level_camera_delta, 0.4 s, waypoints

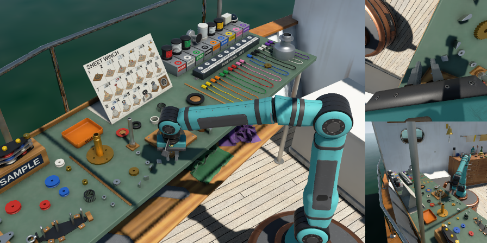R -46 1110 1102, 0 99 14, -100 0 2, 24. Base. Camera 1168, 0 64 77, 100 0 0

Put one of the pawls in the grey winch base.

R443501529500500500527
